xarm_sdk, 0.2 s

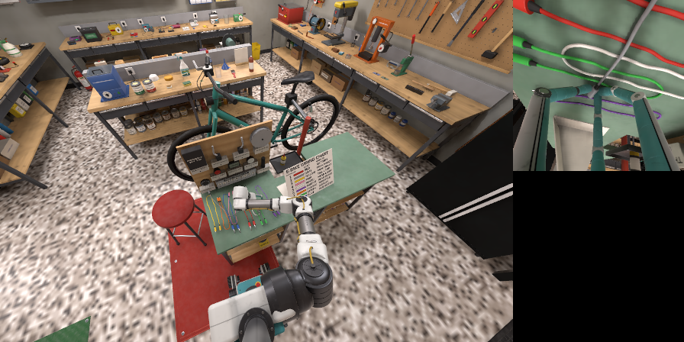R 532 -215 13, 4 -48 -88, 99 -8 10, 7, tips 0 -20 199, 4 1 200, -5 1 200. Base. Camera 9 -27 1166, 57 -17 -80, -30 -95 -1
arm.set_servo_cartesian([532.2, -214.8, 13.2, 173.8, 28.3, 82.1])
arm.set_gripper_position(32)
arm.move_thumb(0.0, -20.3, 198.7)
arm.move_index(3.8, 1.5, 199.8)
arm.move_middle(-4.7, 1.0, 200.2)
base.move(0.0, 0.0, 0.0)

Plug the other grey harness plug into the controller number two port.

arm.set_servo_cartesian([532.6, -215.6, 8.5, 173.5, 28.2, 82.0])
arm.set_gripper_position(105)
arm.move_thumb(0.0, -1.3, 192.2)
arm.move_index(-21.9, -13.2, 186.0)
arm.move_middle(22.0, -12.6, 186.4)
base.move(0.1, 0.0, 0.0)
